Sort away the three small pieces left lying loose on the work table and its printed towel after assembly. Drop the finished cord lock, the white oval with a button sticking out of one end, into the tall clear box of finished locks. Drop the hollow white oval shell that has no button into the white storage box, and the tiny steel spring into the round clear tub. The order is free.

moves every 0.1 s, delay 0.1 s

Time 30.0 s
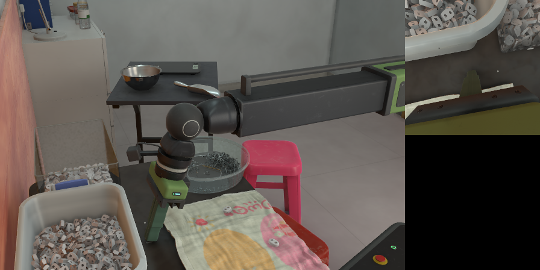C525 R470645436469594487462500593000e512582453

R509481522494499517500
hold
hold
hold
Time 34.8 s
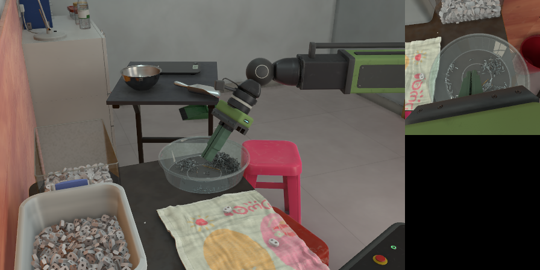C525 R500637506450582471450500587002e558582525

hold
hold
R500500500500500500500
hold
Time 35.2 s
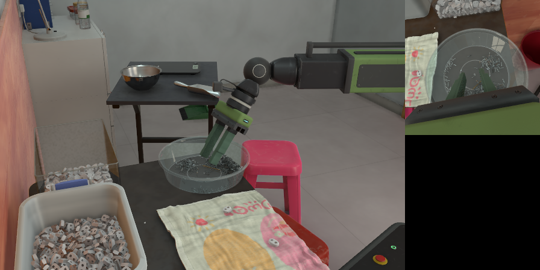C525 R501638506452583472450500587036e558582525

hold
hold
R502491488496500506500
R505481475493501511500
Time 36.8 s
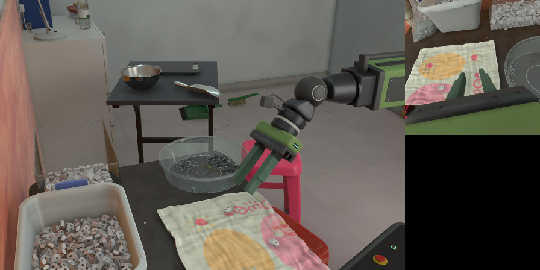C525 R520630456442572461445501584036e583582490

R534526440511493485500
R532523446511494485500
R523516462508496489500
R513509479
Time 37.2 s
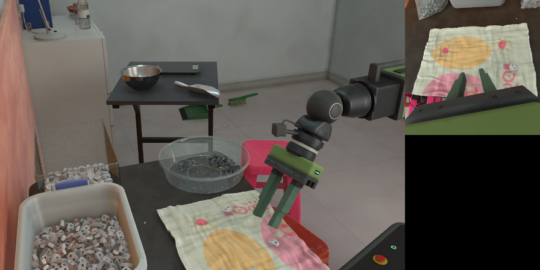C525 R531638437456584467440500580036e582582471

hold
hold
hold
hold
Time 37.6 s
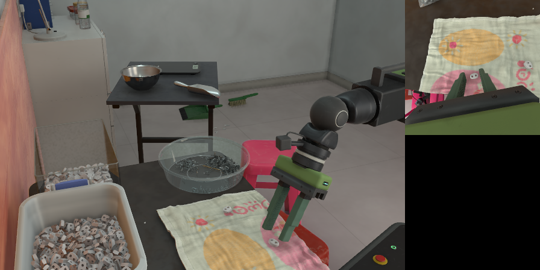C525 R534640432462587470438500579036e582582464

R498507500504500495500
R497513500507500491500
R496515500509500488500
R497513500509500489500
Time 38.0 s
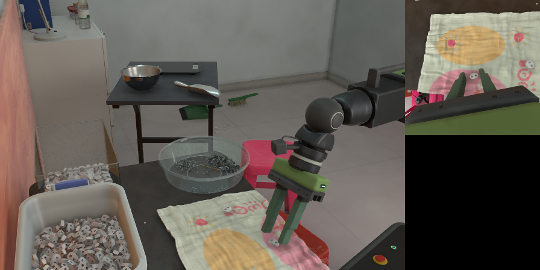C525 R534643431467591474438500579036e579582463

R499508500507500492500
hold
R500502501
hold
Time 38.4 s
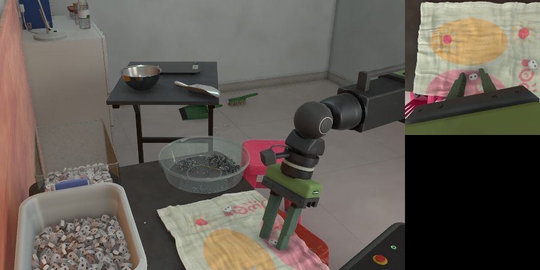C525 R533645431475595480438500579036e572582458

hold
R500500500500500500483
hold
hold
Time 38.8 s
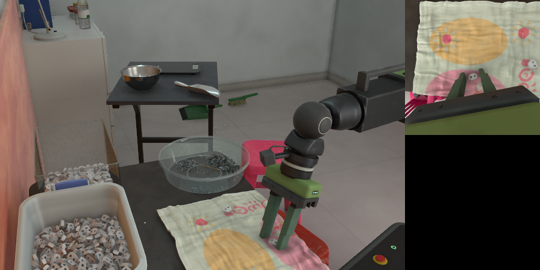C525 R534646432475595481438500579023e572582457

hold
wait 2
R492493497494500506500
R482485494489501513500
R469477489486502518500
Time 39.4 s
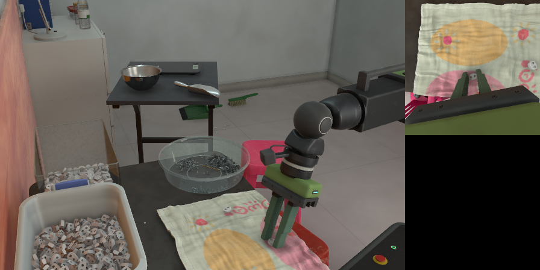C525 R532644431470593477438500579022e573582459

R459472486485503520500
R449470483486505520500
R442469482487507519500
R436469481488508518500
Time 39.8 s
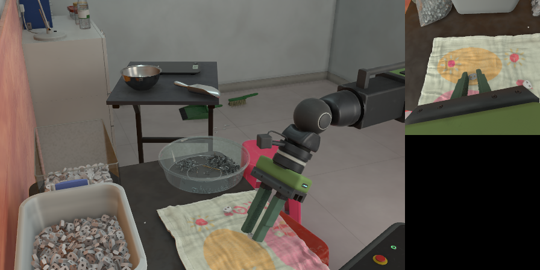C525 R517636426451580465442500582022e572582461

R433468480489508517500
R431466479488507517500
R431463479488507518500
R432459479488506519500
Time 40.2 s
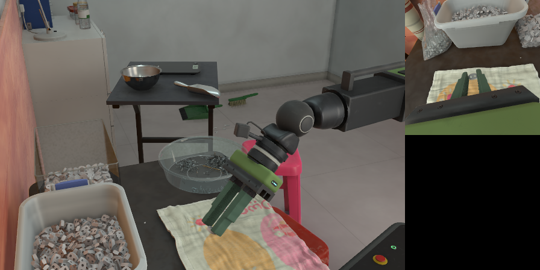C525 R498627420437567462448500586022e564582458

R434456479489504520500
R435454479491503521500
R435456480492502520500
R436465480494502516500
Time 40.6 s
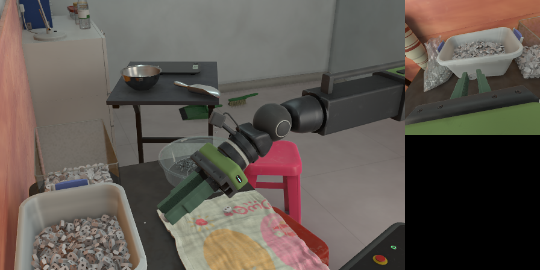C525 R477614414423548458452500588022e553582454

R437476480
R441490482
R446500483499501500500
R454508486501501496500
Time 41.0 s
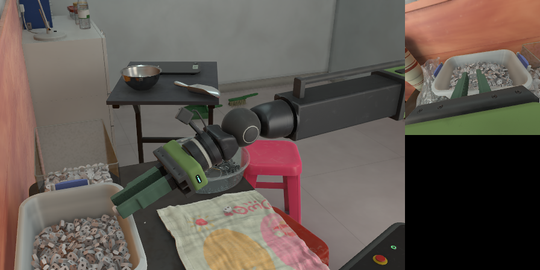C525 R456608407418538458454498589022e533582447

R462513489501501494500
R472515492502501493500
R481513495502500494500
R490509497
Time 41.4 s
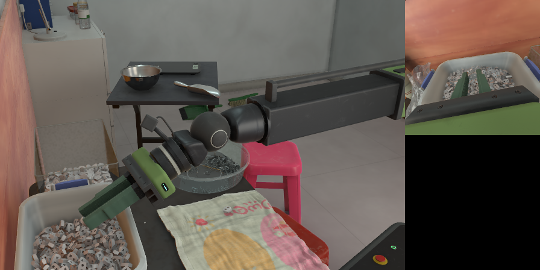C525 R446611404420544459454500589022e523582443

R495505498501500498514
hold
hold
hold
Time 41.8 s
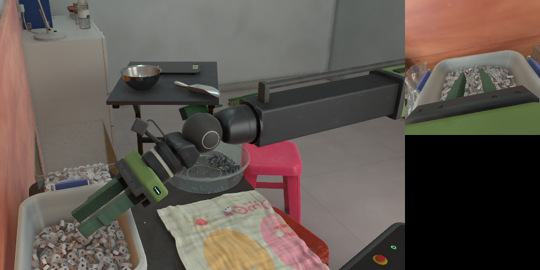C525 R444613403421546460454500589036e519582442

hold
hold
hold
hold
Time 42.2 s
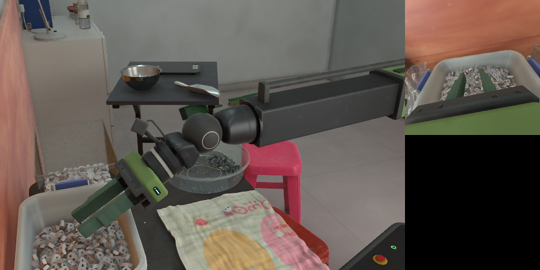C525 R444613403421546460454500589036e519582441

hold
R517491515497507503500
R534484529493514505500
R550480541490519506500
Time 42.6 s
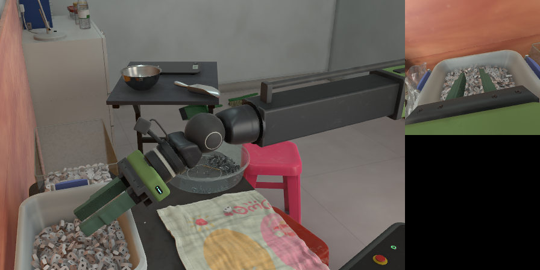C525 R448611407418544463460501592036e525582443

R556484546489521504500
R557494549490523500500
R557505550491523495500
R556517550493523491500
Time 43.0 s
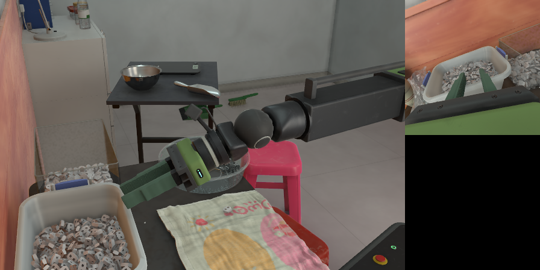C525 R464608419411539477479510597036e543582447

R554526550496523487500
R552533549498522484500
R550536547499520482500
R548538545499519480500
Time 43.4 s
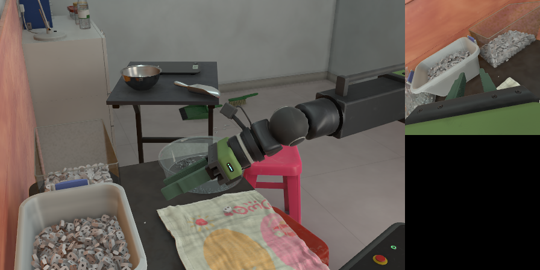C525 R481615435414550495504516599036e559582450

R546539544500518479500
R543539542500518478500
R541538541500517478500
R539536539500517478500
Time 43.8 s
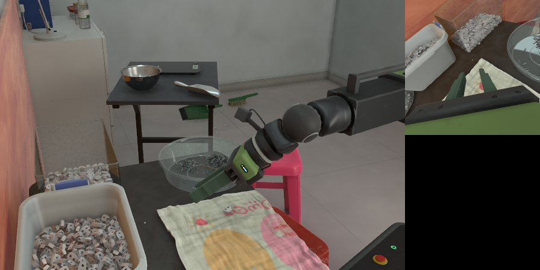C525 R495627448427567511526514595036e566582454

R537533536500516477500
R535531533500516477500
R531526530500516478500
R522518521500512484500
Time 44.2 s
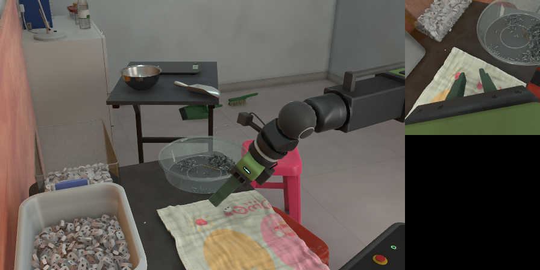C525 R508638461450584523547505588036e564582458

hold
hold
R502502501
hold
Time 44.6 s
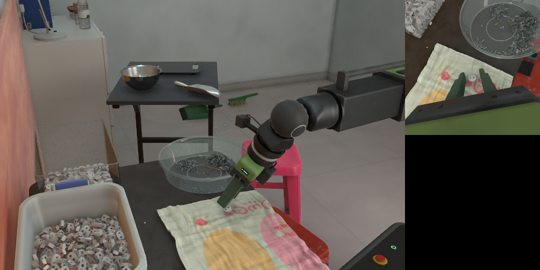C525 R511640464458587525552501585036e562582459

hold
R500501500500500499500
R499507499497500494500
R499512497494500490500
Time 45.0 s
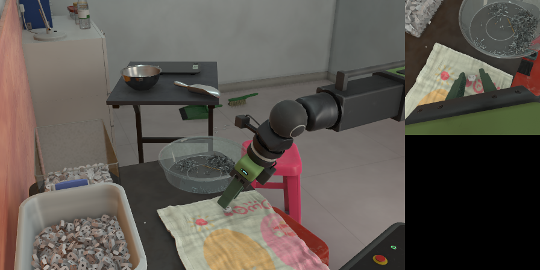C525 R511641464459588525553500585036e561582459

R499514497492500487500
R499513498492500488500
hold
R500505500497500495500
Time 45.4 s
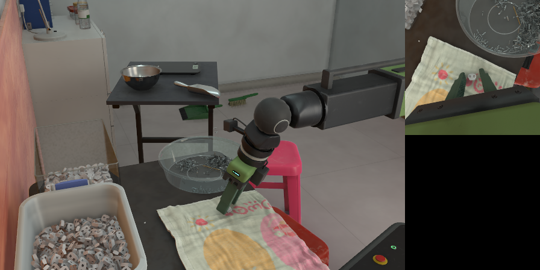C525 R511645463470594518553500585036e554582461

hold
hold
hold
R500500500500500500481
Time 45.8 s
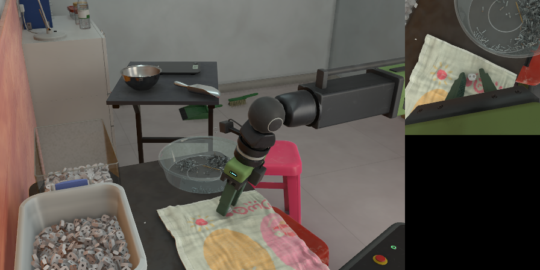C525 R511646463473595517553500585036e552582462

hold
hold
hold
hold
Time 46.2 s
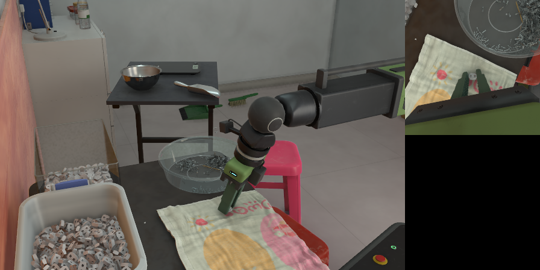C525 R511646463473595517553500585021e552582462

hold
R500498500
R500492500e500492500
R500484500e500484500
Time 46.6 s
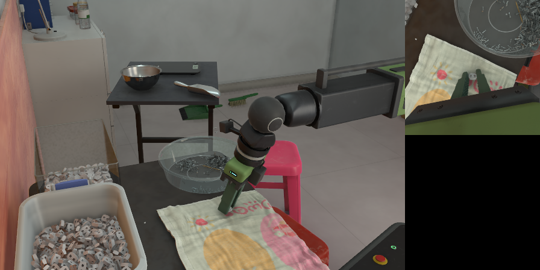C525 R511645463473595517553500585021e552582462

R500478500e500478500
R500478500e500478500
R500485500e500485500
hold
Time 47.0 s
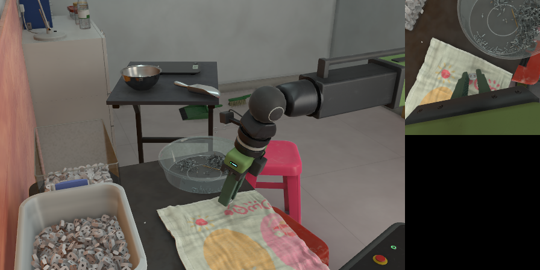C525 R511639463473595517553500585021e552576462

hold
hold
hold
R496494499499498508500
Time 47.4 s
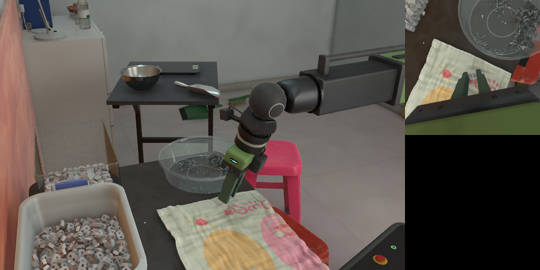C525 R511638463473595517553500585021e552575462

R491488498498495515500
R486481499497493522500
R481476503496492524500
R474472507496491525500
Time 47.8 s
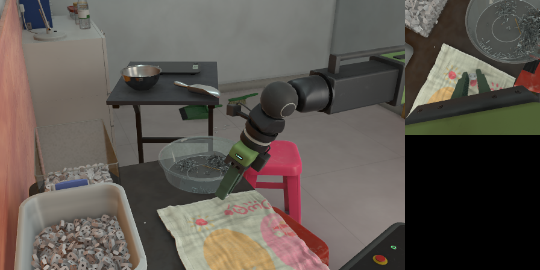C525 R508635462458590513548510587021e557575464

R467469512496490525500
R458466515496489524500
R451463517496489524500
R444460518497488524500
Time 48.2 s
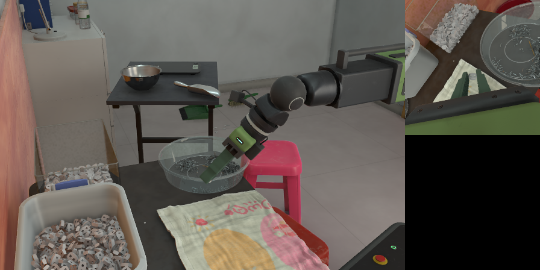C525 R497625466435576503533525591021e564575472

R440458517498488524500
R436456515501487524500
R433456514503486523500
R431458511506486522500
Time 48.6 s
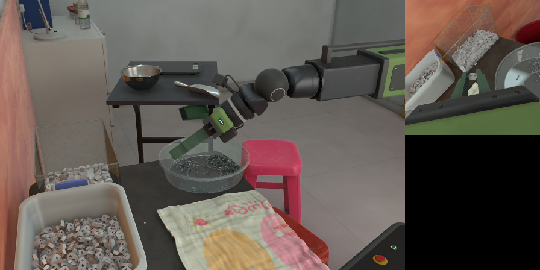C525 R478613471418557492513532594021e558575483

R429462509508487520500
R428468507510489517500
R427476505512490513500
R429489503513490508500
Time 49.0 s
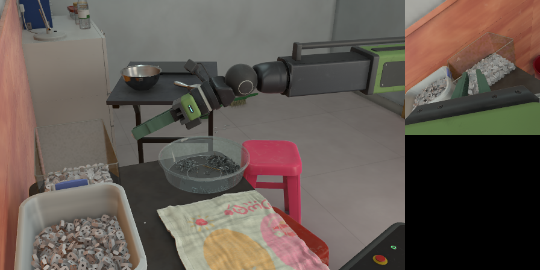C525 R456602474410541484494524597021e543575490

R432502501513491502500
R438516500513491495500
R445528499513492489500
R454536499513492485500
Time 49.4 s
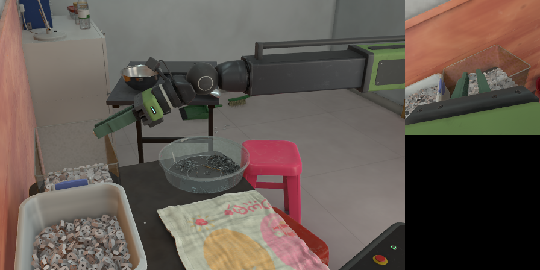C525 R435603474411542481484510598021e522575492

R462539500512492483500
R472536500510493483500
R481531499507495485500
R489520499505497490500
